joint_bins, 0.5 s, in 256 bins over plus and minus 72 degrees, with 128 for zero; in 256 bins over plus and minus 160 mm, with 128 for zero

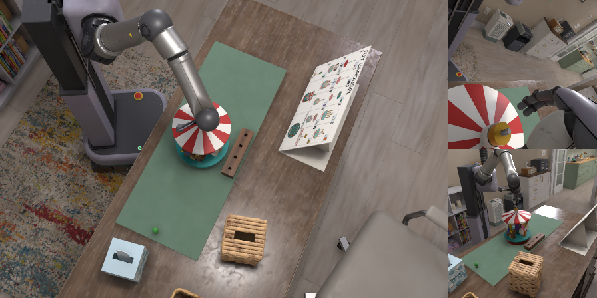R joints 139 11 -51 91 -135 91 20, 374 -366 293, 0 0 -100, -2 100 0, 59, tips 12 3 104, 20 75 105, 6 75 105, -9 34 54. Torso joints 817. Base. Camera 345 -1005 1671, 6 35 -93, 100 -8 4

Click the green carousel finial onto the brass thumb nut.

128 128 128 128 128 128 128 191 129 123 129 126 134 129 127 113 122 128 128 128 128 128 128 128
